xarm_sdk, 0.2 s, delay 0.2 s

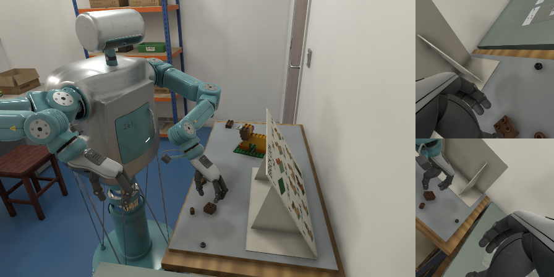R 373 -370 226, 0 0 -100, 97 26 0, 43, tips 15 18 125, 21 76 125, 4 76 125. L 507 -114 81, 0 0 -100, -99 12 0, 43, tips 16 -18 124, 22 -75 125, 4 -76 125. Base. Camera 825 -741 659, -40 79 -47, 90 43 -4
right.set_servo_cartesian([373.0, -370.3, 225.8, -180.0, 0.3, 104.9])
right.set_gripper_position(385)
right.move_thumb(15.2, 17.6, 124.6)
right.move_index(21.0, 75.7, 125.1)
right.move_middle(4.2, 76.4, 124.8)
left.set_servo_cartesian([506.8, -114.5, 81.2, 179.8, 0.1, -97.1])
left.set_gripper_position(377)
left.move_thumb(15.6, -18.0, 124.1)
left.move_index(21.6, -75.3, 125.5)
left.move_middle(4.0, -75.8, 125.2)
base.move(0.0, 0.0, 0.0)

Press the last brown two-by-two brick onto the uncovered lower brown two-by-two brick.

right.set_servo_cartesian([373.0, -370.3, 225.8, -179.9, 0.3, 104.9])
right.move_index(21.0, 75.9, 125.1)
right.move_middle(4.2, 76.6, 124.9)
left.set_servo_cartesian([508.6, -114.8, 53.5, 180.3, 0.1, -97.6])
left.set_gripper_position(375)
left.move_thumb(15.4, -17.8, 124.1)
left.move_index(21.5, -75.1, 125.4)
left.move_middle(4.1, -75.3, 125.2)
base.move(0.1, 0.0, 0.0)
